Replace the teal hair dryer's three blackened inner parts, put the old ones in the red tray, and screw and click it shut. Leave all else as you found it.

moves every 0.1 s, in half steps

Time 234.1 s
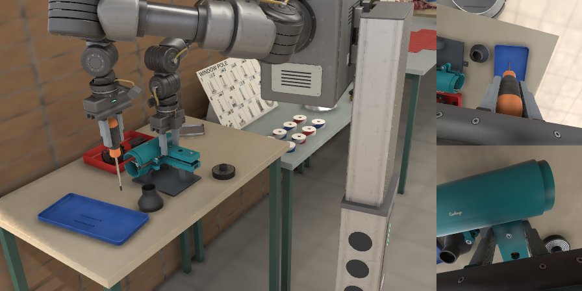C526 R453669599499600497560503580043e491572640 L428627529501600501440501420029e434534473

R498502499
hold
R500502500
R502504501
hold
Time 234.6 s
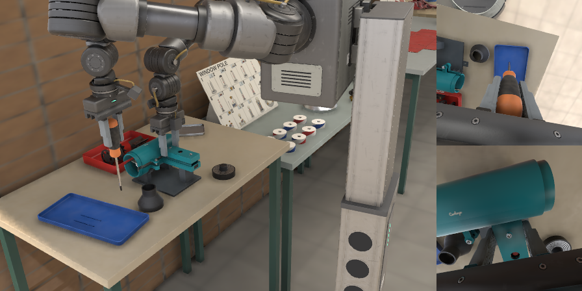C526 R453670598499600497560503580043e491573639 L428627529501600501440501420029e434534473

R499502502
hold
hold
R501500498502500499500
R500502500
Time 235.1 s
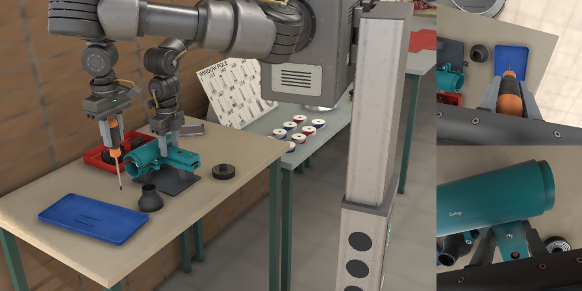C526 R453670598499600498560502580043e491573638 L428627529501600501440501420029e434534473

R502502501502500499500
hold
hold
R500500500
R500504500
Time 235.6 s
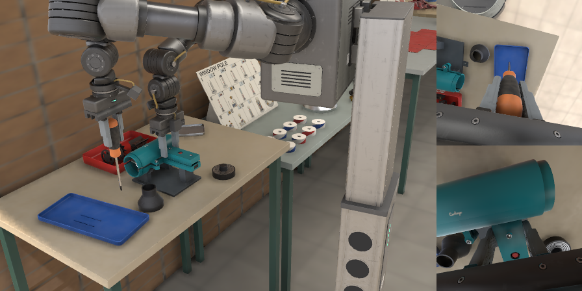C526 R453671599500600499560501580043e491574637 L428627529501600501440501420029e434534473

R501506498
R501504498
R502506499
R502506501
hold
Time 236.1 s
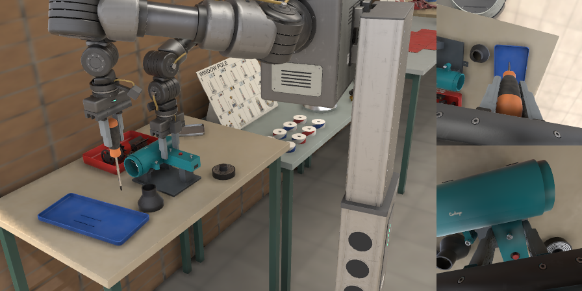C526 R453672598500600500560500580043e491574637 L428627529501600501440501420029e434534473

hold
R500502500500500500510
R500500500500500500509
hold
hold
R500502500
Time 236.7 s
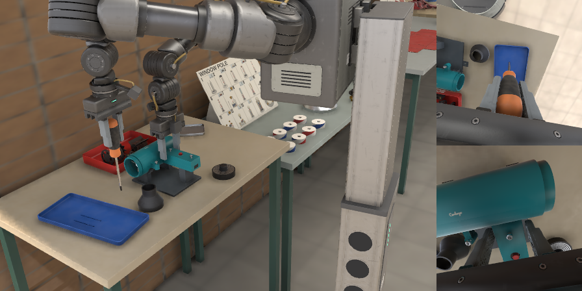C526 R453672598500600500560500580052e491574637 L427627529501600501440501420029e434534473

R502506501
R502512501
R502516501
R500514500
R500510500
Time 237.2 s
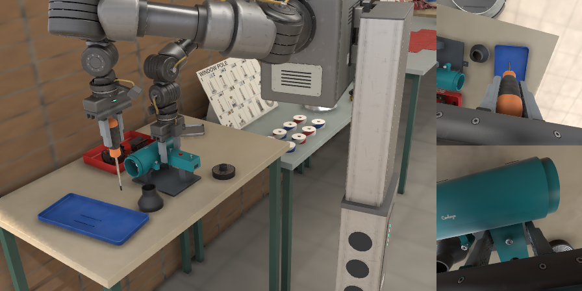C526 R453675598500600500560500580052e491577636 L428627529501600501440501420029e434534473

hold
hold
hold
R499500502500500500460
R499500502500500500460
R500500500500500500460
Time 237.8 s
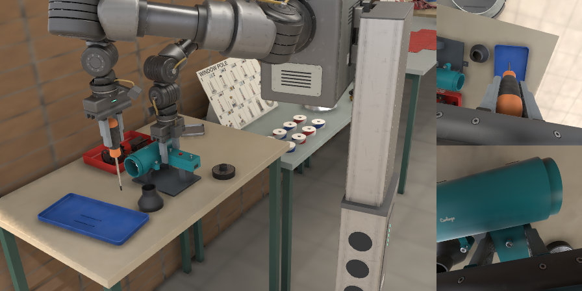C526 R453676598500600500560500580044e491577636 L428627529501600501440501420029e434534473

R502498501500500500460
R502498501500500500490
R502498501500500500490
R502498501500500500490
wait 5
R502498501500500500512
hold
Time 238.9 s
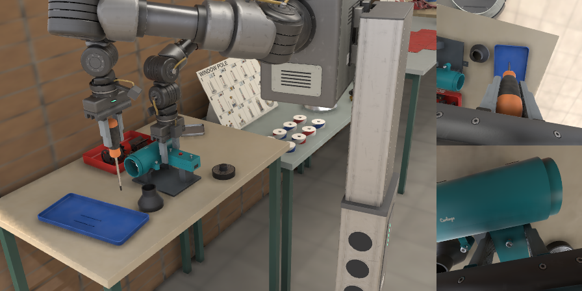C526 R453676598500600500560500580044e491577636 L427627529501600501440501420029e434534473

hold
R500500500
hold
hold
hold
R501490498 L503500511500502500500
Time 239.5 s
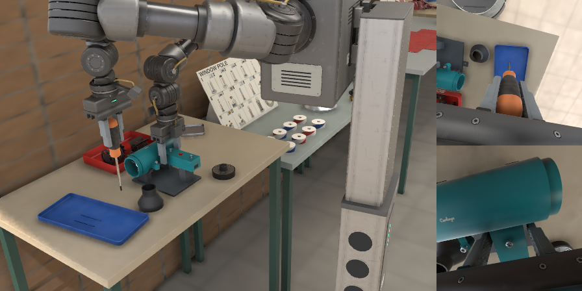C526 R453676599500600500560500580056e491577636 L428627529501600501440501420029e434534473

R502478501 L509500526500506500500
R501462502 L515500546500510500500
R501450504 L520502566500514500500
R507444511 L524504587500518500500
R515446525 L529504598500520500500e490494597
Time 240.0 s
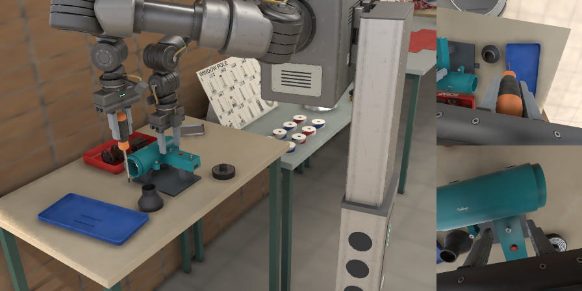C526 R453667599500600500560500580056e491570640 L431627540501600500433501426029e432534487

R528458546 L531504605500522500500
R541472566e523472576 L531504605500522500500
R550486584 L531504605500522500500
R556494592 L531502601501522502500
R559496597 L528502590502518501500
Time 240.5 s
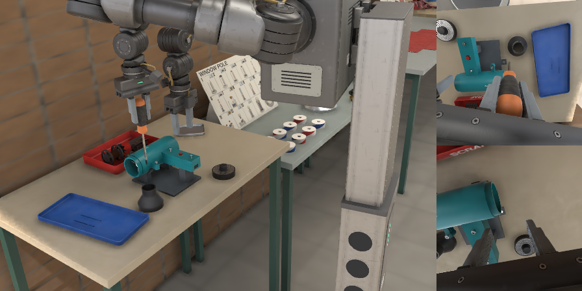C526 R465659618500600500560501580056e499564661 L440629571501600500418501443029e433535516

R559496597 L524504574500516500500e518498574
R559498597 L516502551500512500500
R559498597 L509500532
R559496597 L504502514502502501500
R558496594e572484567 L501504502
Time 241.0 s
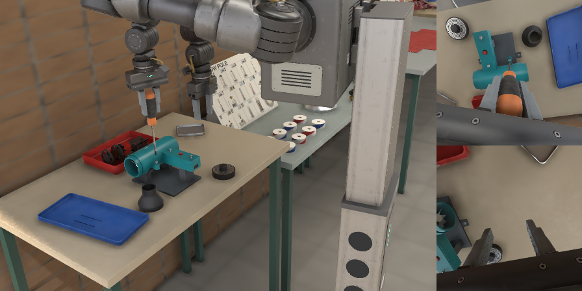C526 R481658644500600500560501580056e517562685 L444630584501600500413501450029e436535528

R560496595
R560496595
R554498587 L500500500
R545498574
R530498553
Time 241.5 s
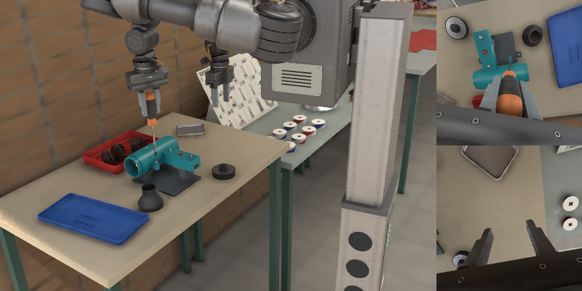C526 R495657668500600499560501580056e539559699 L444630584501600500413501450029e436536528

R518498532
R508498515
hold
hold
hold
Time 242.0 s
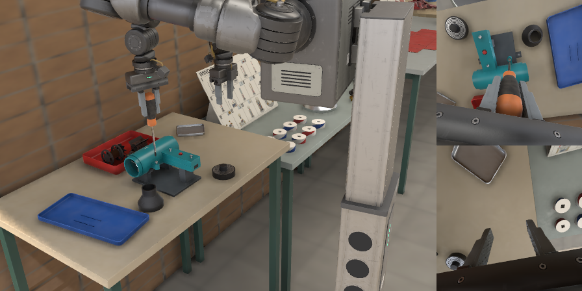C526 R498657672500600500560500580056e543559701 L444630584501600500413501450029e436536528

L502512501498458499500
L502526501498422499500
L500526500500442500500
L498520499500484500500
L500510500500530500500
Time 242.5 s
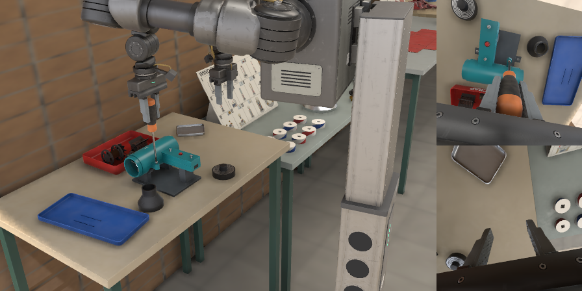C526 R498657672500600500560500580056e543558701 L444635584502600500437501422029e435542529

L500504500499564502500e505486510
L500502500500590500500
L498502499500610500500e508474509
L498502499500616500500
L498502499500616500500
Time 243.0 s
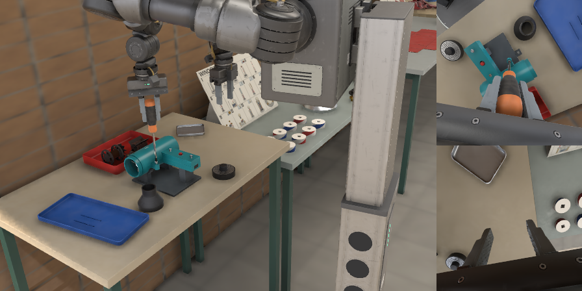C526 R498657672500600500560500580056e543559701 L444635584501600499400501495029e437536531

L498502501500616500500e511476514
R500500500 L498502501500618500500
L499502502500618500500
L499502502500616500500e513474514
L499502502500616500500e508486509
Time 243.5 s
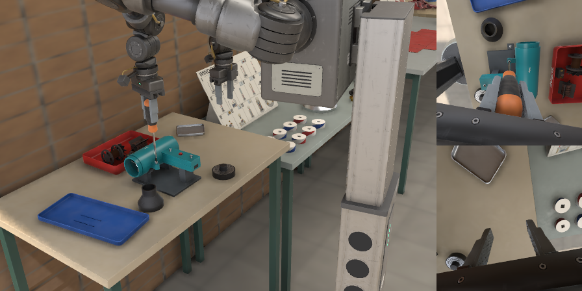C526 R498657672500600500560500580056e543559701 L444635584500600498449501586029e440530534

L499502502500616500500
L499502502501616498500e499502498
L499502502501616498500
L499502502502616499500e497506497
L500502500502618501500
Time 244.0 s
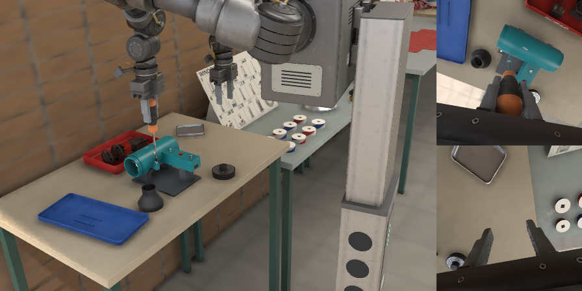C526 R498657672500600500560500580056e543559701 L444635584499600499552501585029e440529535

L502502501502618501500e495508494
L501502502500616500500
L499502502501616498500e500500500
L500502500501616498500e497502495
L502502501502618501500e495506494
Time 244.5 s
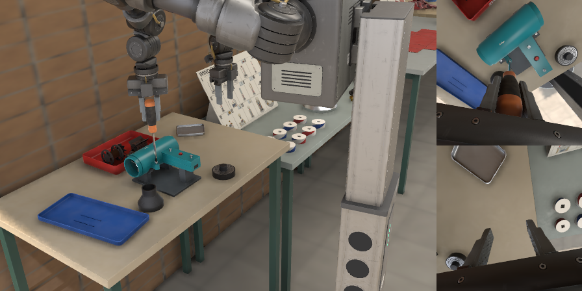C526 R498657672500600500560500580056e543559701 L444635585500600500600500493029e440529535

L502502499502616501500e495508494
L501502498501616498500
L500502500501616498500e499502498
L500502500500616500500
L501502498500618500500
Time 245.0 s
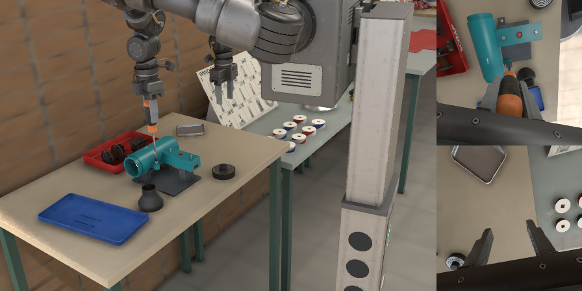C526 R498657672500600500560500580056e543559701 L444635584500600500541500409029e440529534

L501502498500616500500
L501502498500608500500
L498502499500570500500
hold
L500502500500504500500
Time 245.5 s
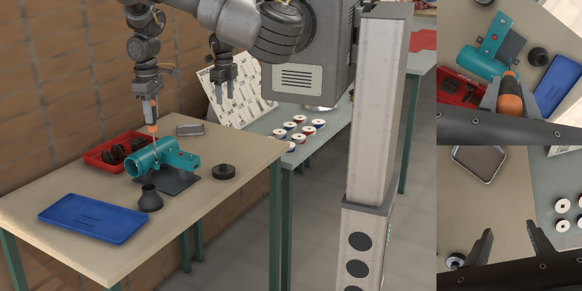C526 R498657672500600500560500580056e543559701 L444635584501600500469500405029e442525536

hold
L500502500500496500500
L499496502500480500500
L499490502500460500500
L499490502500426500500
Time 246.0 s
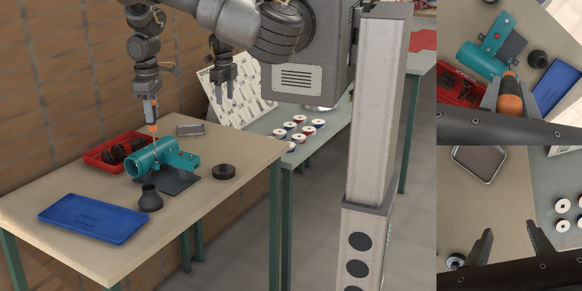C526 R498657672500600500560500580056e543559701 L444635584501600500482500402029e442525536

L500494500500396500500
L500498500500384500500e489518488
L498500499500382500500
L498500501499380502500
L499500502499380502500
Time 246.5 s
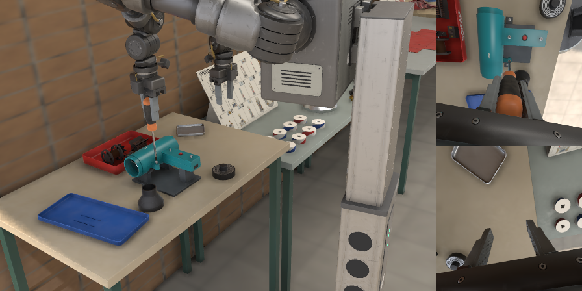C526 R498657672500600500560500580056e543559701 L444634584501600500568500427029e439531532

L499500502499380502500
L498500499499380502500
L499500498500380500500e493518494
L498500499502382501500
L498500499499382502500
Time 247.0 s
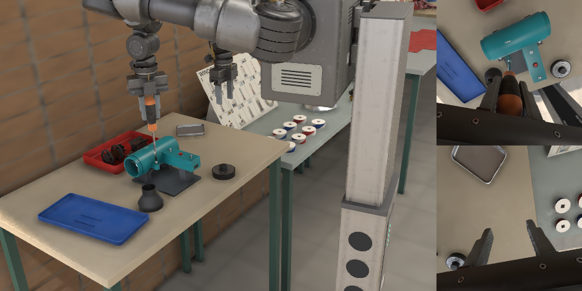C526 R498657672500600500560500580056e543558701 L443634585500600500592500540029e436537530

L501500498499382502500
L501500498499380502500e495516494
L501500498500380500500e500500500
L501498498500380500500
L501498498500382500500e501498502
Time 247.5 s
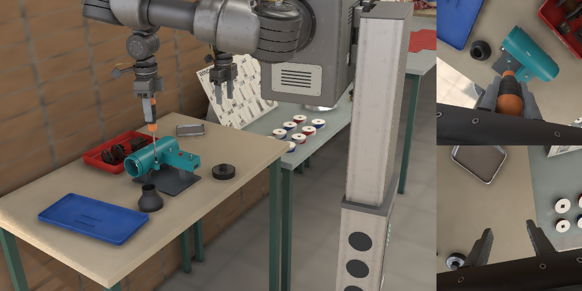C526 R498657672500600500560500580056e543558701 L443634584499600499504501600029e435541530

L501500498500382500500e501500502
L501500498499382502500e501498502
L501500498499380502500e500500500
L502500499500384500500e499506498
L502506499500412500500
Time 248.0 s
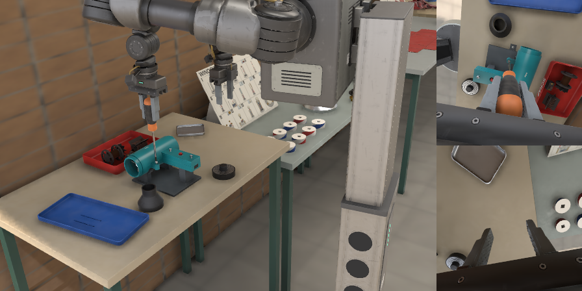C526 R498657672500600500560500580056e543559701 L443634584500600499419501558029e435541530

L501512498500450500500
L500508500500504500500e497514497
L500504500500554500500e499504502
L499504502500592500500
L498504501501614498500
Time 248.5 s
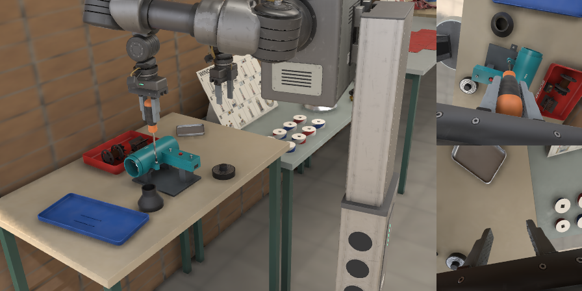C526 R498657672500600500560500580056e543558701 L444635584500600499416501554029e435542530

L498504501501622498500e508474509
L499504502500622500500
L501504502502622501500
L499504502500624500500
L499504502501626498500e509476511
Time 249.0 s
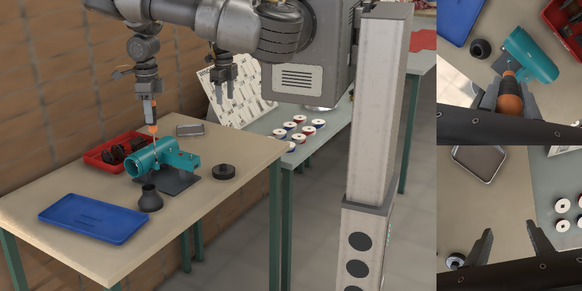C526 R498657672500600500560500580056e543559701 L443635584499600499522501598029e437536532

L500504500501622498500
L502504501502622501500
L502504501502624501500e511476512
L502504501500624500500e508484509
L502504501500622500500
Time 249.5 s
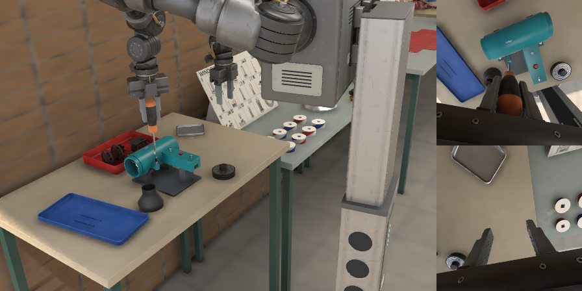C526 R498657672500600500560500580056e543559701 L444636585499600500598501522029e440530534

L500504500501622498500e499502498
L500504500501622498500e495508494
L501504498501622498500
L501504498501622498500e500498500
L502504499500624500500e497506497
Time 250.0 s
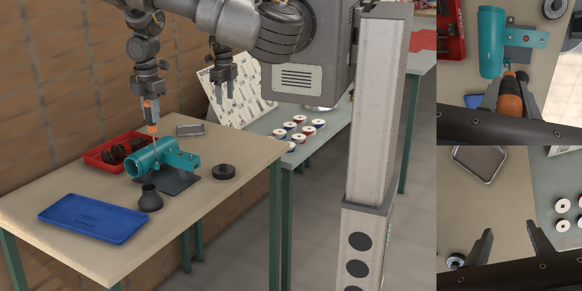C526 R498657672500600500560500580056e543559701 L444636584501600500562500422029e440529534

L501504498500622500500
L499504498501622498500
L499504498501614498500
L501504498500572500500
L500504500500528500500
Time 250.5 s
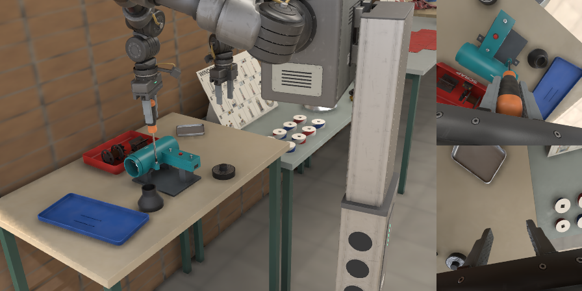C526 R498657672500600500560500580056e543559701 L444636584501600500471500404029e441526536

L500504500
hold
L501502498502498501500
L500496500502482501500
L500490500500462500500
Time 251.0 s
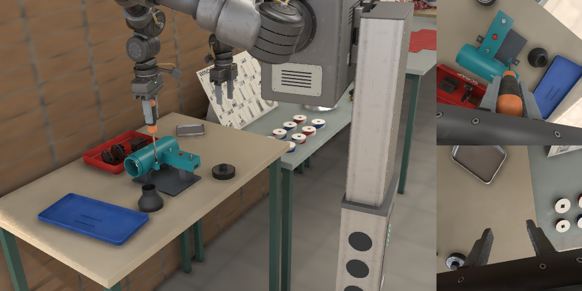C526 R498657672500600500560500580056e543559701 L444635584501600500474500404029e441526535

L499490502500428500500
L502496501500398500500
L502498501499384502500
L499498502499380502500e492518493
L499500502500378500500
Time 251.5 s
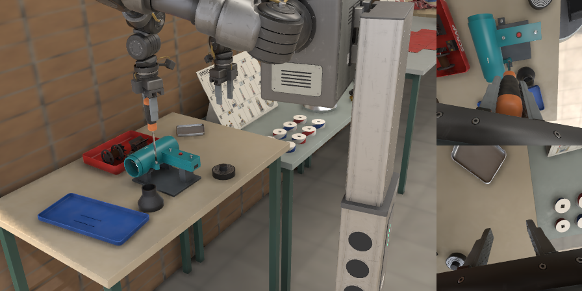C526 R498657672500600500560500580056e543558701 L444634584500600500560500420029e439531533

L498500501500382500500
L498500499499380502500
L498500499499380502500
L500500500499380502500e493520494
L498500499499382502500
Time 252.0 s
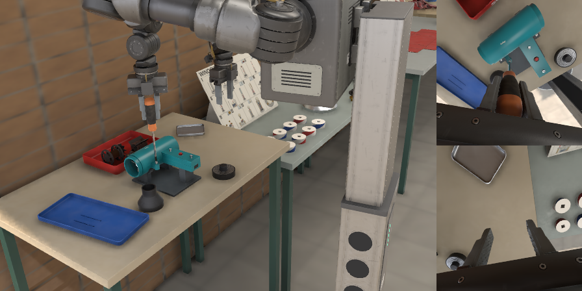C526 R498657672500600500560500580056e543559701 L444634585499600500598501519029e436537531

L500500500500382500500
L500500500502382501500e495518494
L499500498499380502500e500500500
L499500496499380502500e501498502
L501498498500380500500e501496502
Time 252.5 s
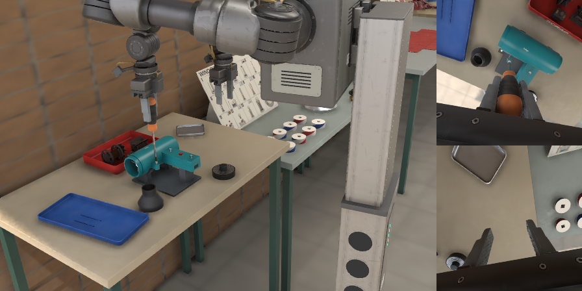C526 R498657672500600500560500580056e543559701 L443634584499600499527501596029e435540530

L501500498500382500500e500498500
L501500498500380500500e500500500
L501500498500380500500e500500500
L501498498499380502500
L502500499499386502500e500500500
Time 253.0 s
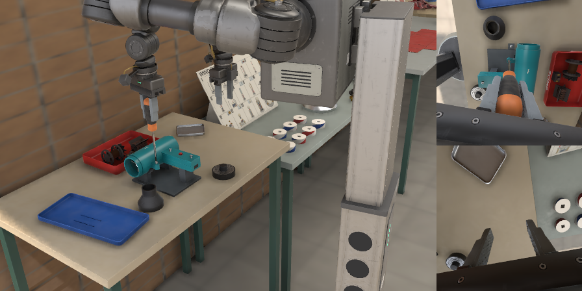C526 R498657672500600500560500580056e543558701 L443634584500600499425501566029e435541530

L502508499500412500500e501498502
L502510501500450500500e499506502
L500508500500504500500e500500500
L498504499500556500500e503488503
L498504499501592498500
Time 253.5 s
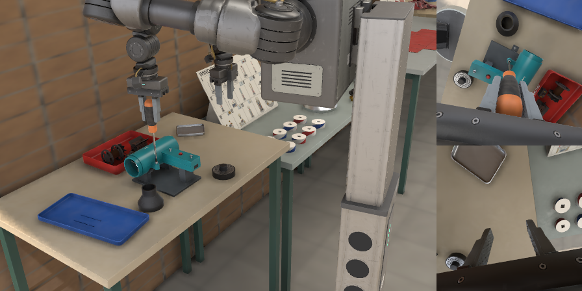C526 R498657672500600500560500580056e543559701 L444636584500600499412501547029e436540530

L498504501501612498500
L499504502500622500500
L499504502500622500500
L499504502500624500500
L499504502500622500500
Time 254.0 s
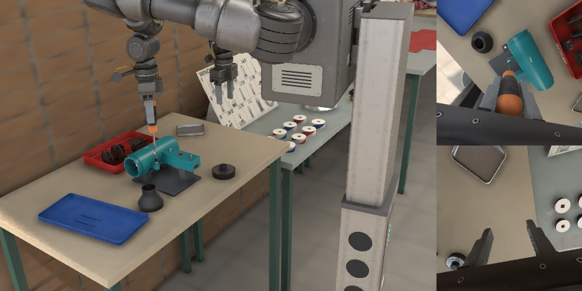C526 R498657672500600500560500580056e543559701 L443636584500600499499501600029e438535533

L499504502502624499500
L500504500502624499500e510476509
L502504501502622501500
L504504501500622500500e505492506
L501504502500624500500
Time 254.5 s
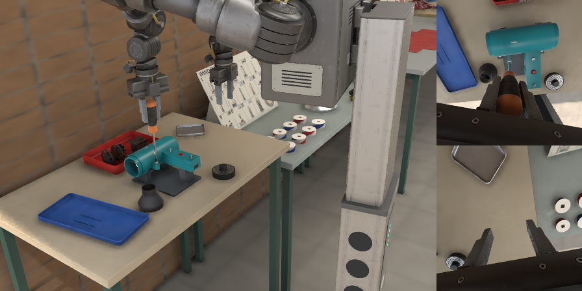C526 R498657672500600500560500580056e543559701 L444636584499600500590501544029e440530535

L502504501501624498500e497502495
L500504500501624498500
L502504499501622498500e495506494
L502504499502622499500
L501504498501622498500e499500498
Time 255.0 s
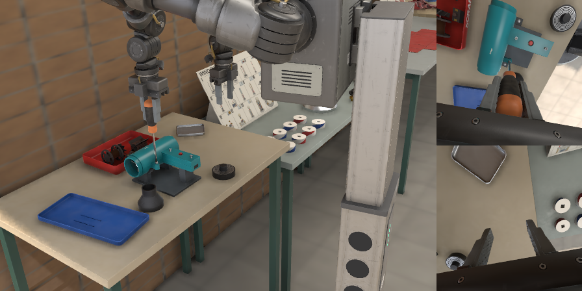C526 R498657672500600500560500580056e543559701 L444636584500600500578500438029e440529534

L501504498501624498500e495510494
L501504498500624500500
L501504498500622500500
L501504498500614500500
L501504498500574500500
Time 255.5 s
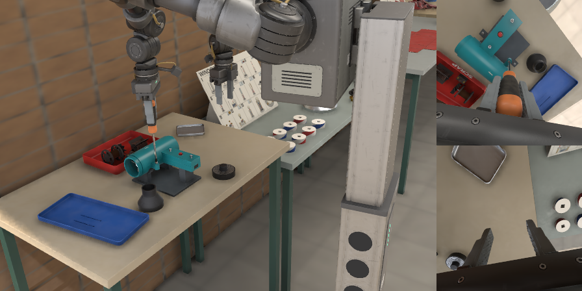C526 R498657672500600500560500580056e543559701 L444636584501600500480500402029e441527536

hold
hold
hold
L500496500502484501500
L500490500502462501500
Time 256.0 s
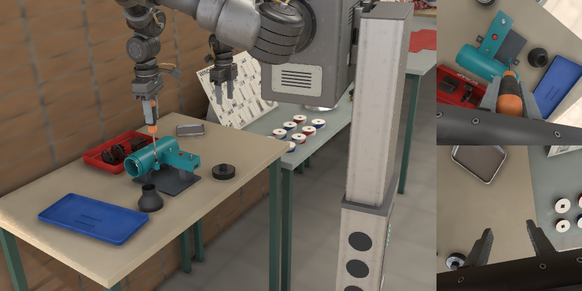C526 R498657672500600500560500580056e543559701 L444636584501600500473500404029e441526536

L499490502500428500500
L500496500500398500500
L500498500500384500500
L499498502500380500500
L499500502500380500500
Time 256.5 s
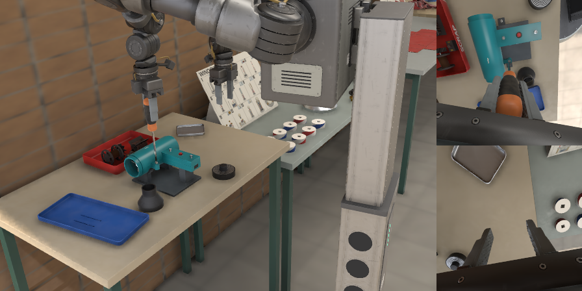C526 R498657672500600500560500580056e543559701 L444634584501600500559500420029e438531532

L500500500499380502500e492520493
L498500499499380502500
L499500502499380502500
L498502499499382502500
L498500499500380500500
